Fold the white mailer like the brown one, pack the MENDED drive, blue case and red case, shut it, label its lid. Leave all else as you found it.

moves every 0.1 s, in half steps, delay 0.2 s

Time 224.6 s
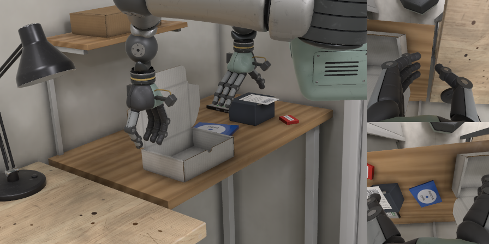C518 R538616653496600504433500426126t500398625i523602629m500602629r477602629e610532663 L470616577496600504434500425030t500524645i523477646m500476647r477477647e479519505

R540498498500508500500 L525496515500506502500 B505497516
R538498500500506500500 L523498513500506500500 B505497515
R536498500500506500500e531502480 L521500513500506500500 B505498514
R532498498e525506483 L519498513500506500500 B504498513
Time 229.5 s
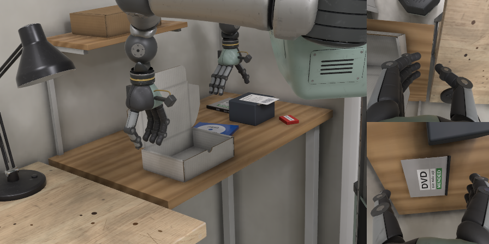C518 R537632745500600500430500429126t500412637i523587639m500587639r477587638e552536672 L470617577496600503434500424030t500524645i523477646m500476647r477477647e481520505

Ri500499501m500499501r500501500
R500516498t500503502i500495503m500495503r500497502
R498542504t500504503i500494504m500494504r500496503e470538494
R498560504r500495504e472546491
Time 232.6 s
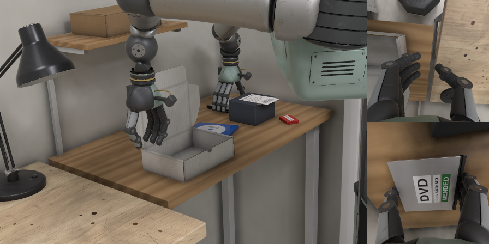C518 R537648746500600500430500429126t500427646i523574647m500574647r477574647e547549670 L470617577496600503434500424030t500524645i523477646m500476647r477477647e481520506

hold
R498510492
hold
R500498494
R500482494
R500458494
R504432494
R505436490
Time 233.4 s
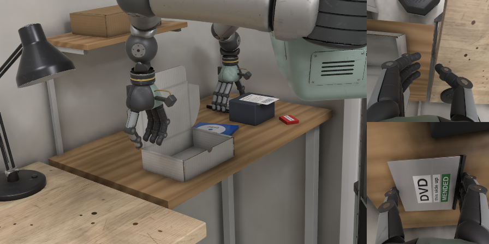C518 R537648746500600500430500429126t500427646i523573647m500573647r477573647e547547670 L470617577496600503434500424030t500524645i523477646m500476647r477477647e481520506

R505462490
hold
hold
R502498496
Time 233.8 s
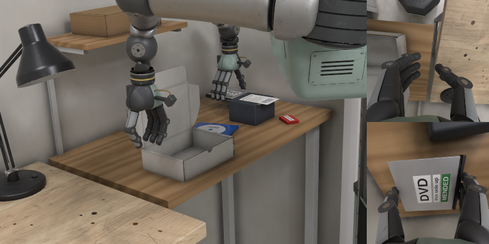C518 R537637746500600500430500429126t500427646i523573647m500573647r477573647e549540672 L470616577496600503435500424030t500524645i523477646m500476647r477477647e481520505

hold
hold
Rt500524506i500488504r500488504
R504494492
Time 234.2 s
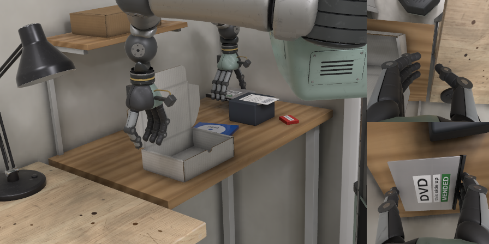C518 R537637746500600500430500429126t500427646i523573647m500573647r477573647e548540672 L470617578496600503434500424030t500524645i523477646m500476647r477477647e481520505

R504494492
hold
hold
R503450488
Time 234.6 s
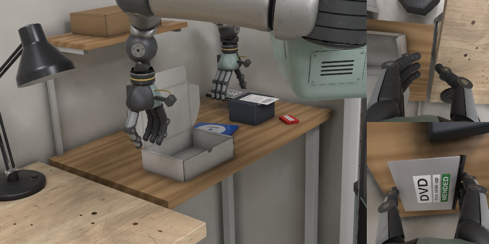C518 R537637746500600500430500429126t500427646i523573647m500573647r477573647e549540672 L470617577496600503434500424030t500524645i523477646m500476647r477477647e481520505

R503412476
R504430458
R505466446498498500500
R503482446
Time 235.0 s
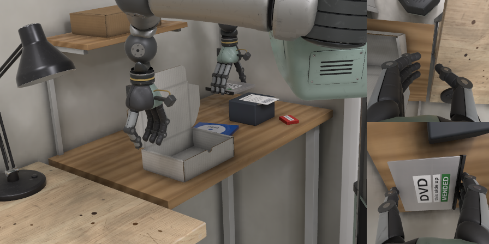C518 R536628745500600501430501429126t500427646i523573647m500573647r477573647e553534673 L469617578496600503434500424030t500524645i523477646m500476647r477477647e481520505

R499486446
R497490434e564480491
R496494414500498502500e573470484
R499496398e569464481
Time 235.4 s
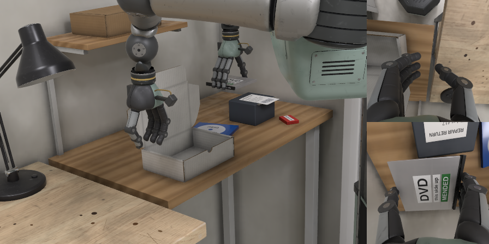C518 R537623734500600500430500428126t500427646i523573647m500573647r477573647e572529672 L470616577496600503434500424030t500524645i523477646m500476647r477477647e481520505

R498496386e559472481
R498496382498498500500
R494498384
R496500384
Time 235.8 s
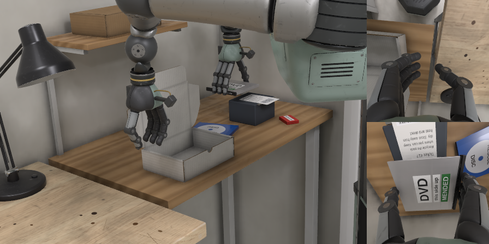C518 R536622714500600501431501428126t500427646i523573647m500573647r477573647e588522668 L470617577496600503434500424030t500524645i523477646m500476647r477477647e481520505

R496498384500498500500
R496496384e527502487
R498496384498498500500e523506489
R496496384e516504493
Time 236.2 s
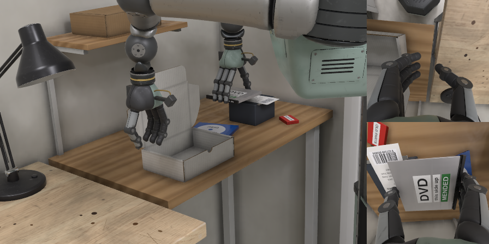C518 R535622689500600501432501427126t500427646i523573647m500573647r477573647e598519664 L470617577496600503434500424030t500524645i523477646m500476647r477477647e481520506

R496498384498498500500e502502500
R487498391
R469500395e451494524
R449500400e420502536
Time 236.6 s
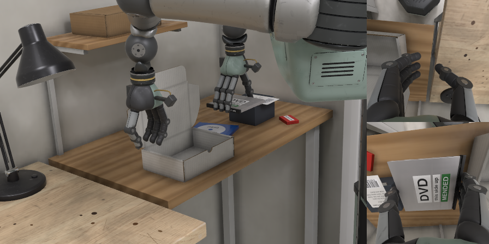C518 R535622665500600501432501426126t500427646i523573647m500573647r477573647e601520663 L470616577496600503434500424030t500524645i523477646m500476647r477477647e481520505

R433500409
R424500414
R422502418
R422500416
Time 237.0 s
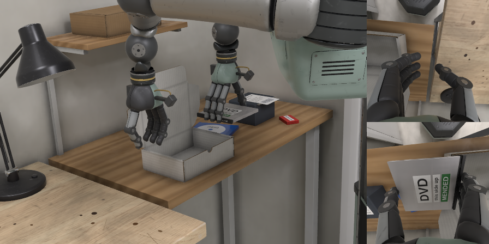C518 R525623644500600500433500426126t500427646i523573647m500573647r477573647e586521669 L470617577496600503434500424030t500524645i523477646m500476647r477477647e481520506

R424500418500500502500
R428506424
R433522437
R448528459e415520484
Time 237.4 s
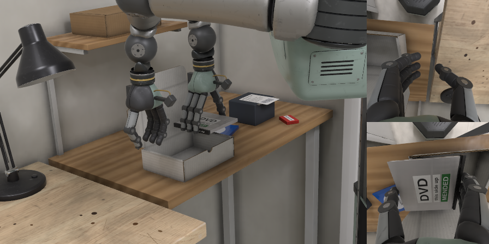C518 R508623626500600500433500426126t500427646i523573647m500573647r477573647e558530673 L469617577496600503434500424030t500524645i523477646m500476647r477477647e481520506

R471518479e455506490
R492504492t500525505e488504497
Re500502500
hold
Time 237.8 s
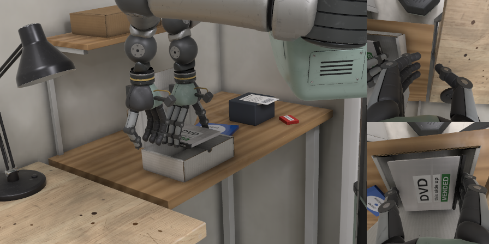C518 R496628616500600500433500426126t500427646i523573647m500573647r477573647e539535670 L469617577496600503434500424030t500524645i523477646m500476647r477477647e481520506

hold
hold
hold
hold
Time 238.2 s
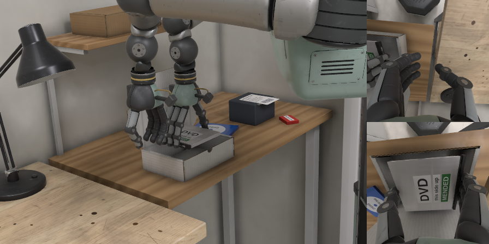C518 R496629616500600500433500426126t500428646i523573647m500573647r477573647e539535670 L470617577496600503434500425030t500524645i523477646m500476647r477477647e481520506

R502498502
R502498504
hold
hold
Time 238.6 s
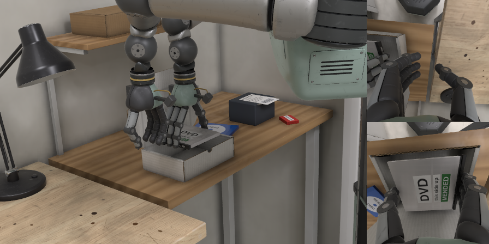C518 R496629616500600500433500426126t500428646i523573647m500573647r477573647e539535670 L470617577496600503434500424030t500524645i523477646m500476647r477477647e481520506

hold
R502528500
R504560504
R502572506
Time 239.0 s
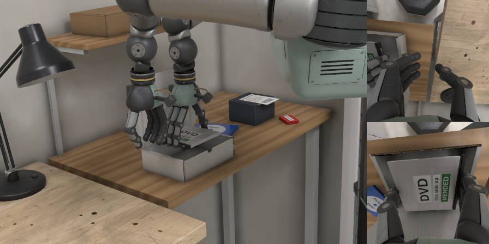C518 R496629617500600500433500426126t500428646i523573647m500573647r477573647e540535670 L470617577496600503434500424030t500524645i523477646m500476647r477477647e481520506

R500564504
R500546500
R502528498
R502512498
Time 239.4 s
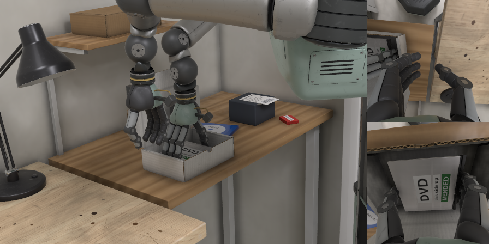C518 R496644618500600500433500426126t500428646i523573647m500573647r477573647e538539669 L470617577496600503434500424030t500524645i523477646m500476647r477477647e481520506

hold
hold
Rt500519505i500491503m500491503r500491503
Rt500506502i500497501m500497501r500497501
Rt500499500i500501500m500501500r500501500
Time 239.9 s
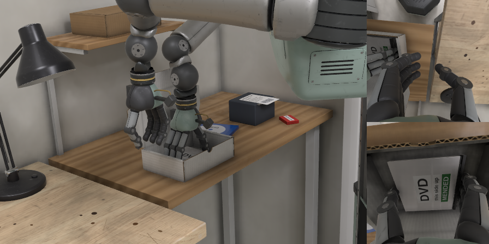C518 R496647618500600500433500426126t500428646i523573647m500573647r477573647e537541669 L470617577496600503434500424030t500524645i523477646m500476647r477477647e481520506

hold
Ri500501499m500501499r500501499
Rt500499500i500501499m500501499r500501499
Rt500498499i500503498m500503498r500503498
Rt500493496i500506497m500506497r500506497
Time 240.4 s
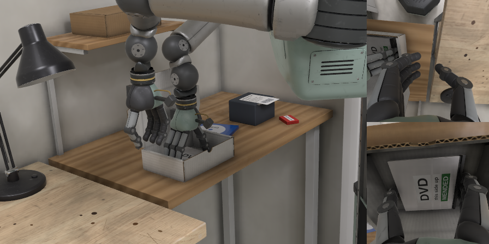C518 R496647618500600500433500426126t500425645i523575646m500575646r477575646e537541669 L470617577496600503434500424030t500524645i523477646m500476647r477477647e481520506

Rt500493496i500505497m500505497
hold
hold
Rr500501499
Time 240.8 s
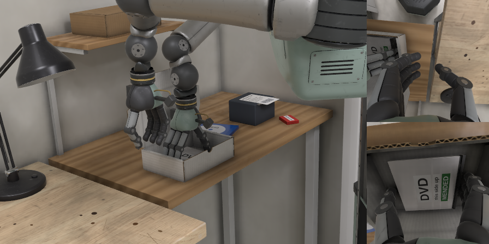C518 R496647618500600500433500426126t500420643i523580643m500580643r477580644e537541669 L470617577496600503434500424030t500524645i523477646m500476647r477477647e481520506

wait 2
R502496498
R502484496
R502468496
R504446496
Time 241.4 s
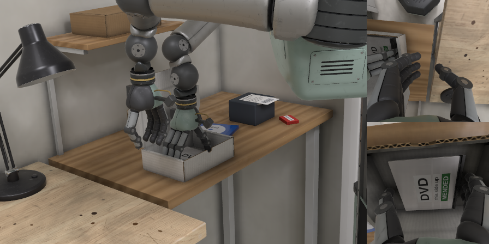C518 R496646618500600500433500426126t500418641i523581643m500581643r477581643e537541669 L470617577496600503434500424030t500524645i523477646m500476647r477477647e481520506

R506428496
R506422496
R504428496
R504454496
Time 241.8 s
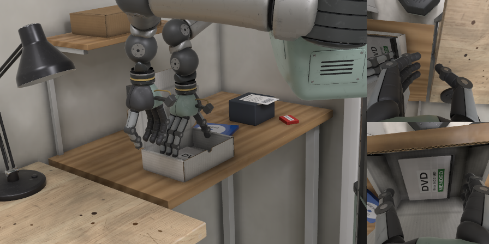C518 R496634618499600500433499426126t500418641i523581643m500581643r477581643e540537670 L470617577496600503434500424030t500524645i523477646m500476647r477477647e481520506

R502480498
hold
hold
hold
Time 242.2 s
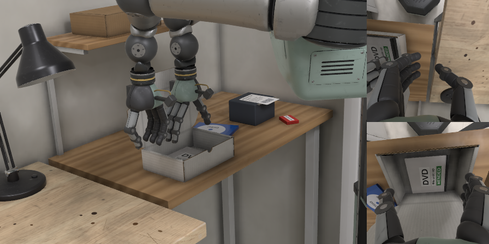C518 R496626618500600500433500426126t500418641i523581643m500581643r477581642e541535671 L470617577496600503434500424030t500524645i523477646m500476647r477477647e481520506

hold
R540494530500486500500t500497498i500503498m500503498r500503498
R575488562500472500500t500494496i500506496m500506496r500506496
R582488572500456500500t500490493i500509493m500509493r500509493
R569490565500444500500t500490493i500509494m500509494r500509494
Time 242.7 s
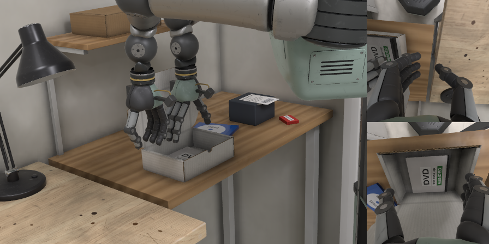C518 R499626620500600500436500423126t500417641i523581642m500581642r477581642e546533672 L469617577496600503434500424030t500524645i523477646m500476647r477477647e481520506

R557494557500438500500i500506495m500506495e592478493
R549494556502436500500t500496497e590482490
R547494556502434500500r500501499
R551494558500432498500
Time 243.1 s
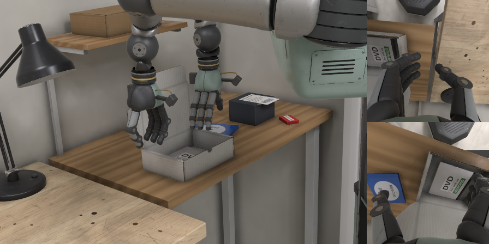C518 R514624635500600500469499405126t500408635i523591636m500590636r477591636e571526673 L470616577496600503434500425030t500524645i523477646m500476647r477477647e481520506

R553494555500434500500m500501500
R551494558500434500500i500501500
R539496556500434500500e545484482
R521496559502434500500e527496489
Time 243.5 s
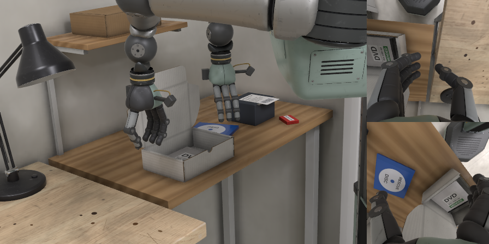C518 R524623648500600500518500402126t500407633i523591635m500591635r477592635e588521668 L469617577496600503434500424030t500524645i523477646m500476647r477477647e481520506

R501498560502434500500
R487502561500434500500
R473504563500432500500
R465508562502436500500
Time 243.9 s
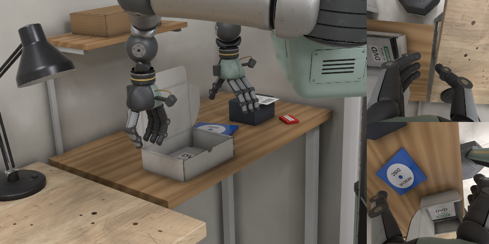C518 R529623661500600500562500421126t500407633i523592635m500592635r477592635e595519666 L470617577496600503434500424030t500524645i523477646m500476647r477477647e481520506

R455526552502456500500
R450542545500476500500
R463534528500488500500
R485516511
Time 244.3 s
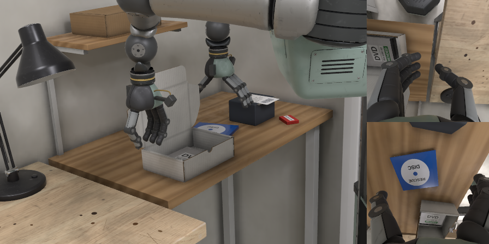C518 R521626675500600500589500455126t500407633i523592635m500592635r477592635e586519669 L470617577496600503434500424030t500524645i523477646m500476647r477477647e481520506

R500502500502500502500
hold
hold
hold
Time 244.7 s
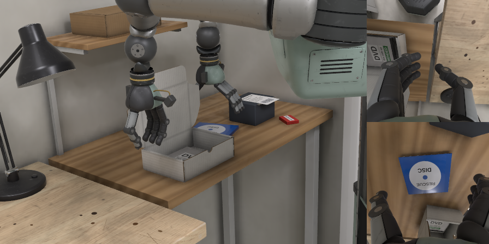C518 R516631679500600499591499459126t500407633i523592635m500592635r477592635e580522671 L469617577496600503434500424030t500524645i523477646m500476647r477477647e481520506

R498530502t500504503i500499501m500499501r500498502e486514505
R496560504t500505504i500496503m500496503r500495504
R498566502500502500500
R502560498i500495503m500495503
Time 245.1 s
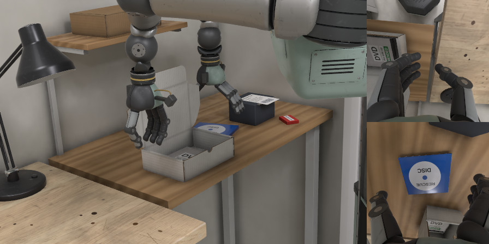C518 R516634679500600500591500459126t500407634i523592635m500592635r477592635e579523671 L470617577496600503434500424030t500524645i523477646m500476647r477477647e481520506

R504548498i500497502r500498501
R504532498
R502514498
hold
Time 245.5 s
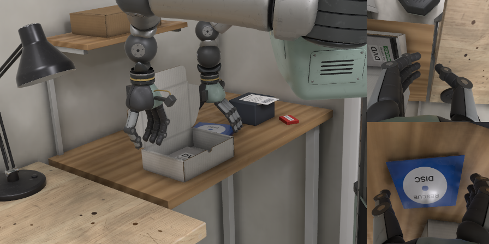C518 R515647679500600499591499458126t500411637i523587638m500587638r477587639e572526672 L470617577496600503434500424030t500524645i523477646m500476647r477477647e481520506

R502498498
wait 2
R502500498
R502504498
hold
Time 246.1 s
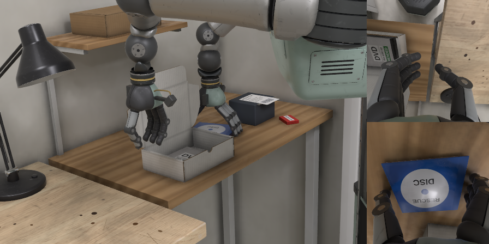C518 R515650679500600500591500458126t500411637i523587639m500587638r477586639e571527673 L470617577496600503434500424030t500524645i523477646m500476647r477477647e481520506

hold
Rt500505503i500498501r500499501
Rt500508505i500495503m500496503r500495503
Rt500508505
Rt500508505r500495504
R502500498t500508504i500496503m500495503r500495503
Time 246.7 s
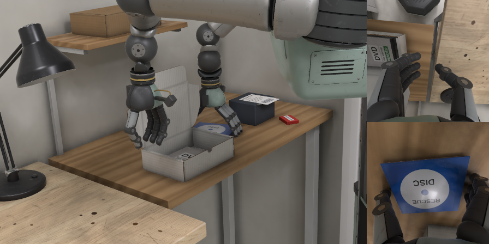C518 R515650679500600500591500458126t500413638i523586639m500586639r477586639e570527673 L470617577496600503434500424030t500524645i523477646m500476647r477477647e481520506

Rt500508504i500496503m500495503r500494503
Ri500495503m500495503r500492504
Rt500505503i500494504m500495503r500494504
Ri500493504m500495503r500495503
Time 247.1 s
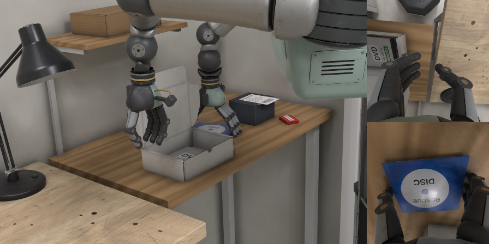C518 R515649679500600500591500458126t500417641i523584641m500583641r477583642e571527673 L470617577496600503434500424030t500524645i523477646m500476647r477477647e481520506

R502504498t500505503i500493504m500494503r500493503
Rt500506504i500491504m500494504r500491504
Rt500507504i500491504m500494504r500492504
Rt500509504i500491503m500493503r500494503
Rt500504502m500490503r500494503
Rt500503501i500498501m500489502r500492502
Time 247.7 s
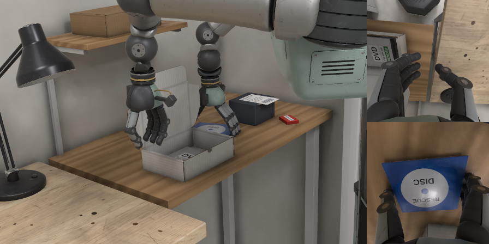C518 R515649679501600500591499458126t500417642i523579644m500580644r477579644e571527673 L470617577496600503434500424030t500524645i523477646m500476647r477477647e481520506

Ri500501500m500493502
Rm500502499r500493502
Rt500503501m500504499r500501500
Rt500508504i500496502m500490504r500500501
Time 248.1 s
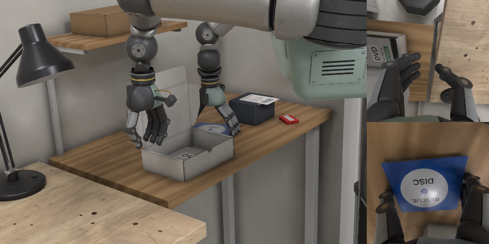C518 R516649679501600499591499458126t500417641i523578644m500577644r477577644e570527673 L470617577496600503434500424030t500524645i523477646m500476647r477477647e481520506

Rt500513505i500492503m500485505r500495502
Rt500518507i500489504m500483505r500492503
Rm500486505
R502506498
Ri500492503
R502504498
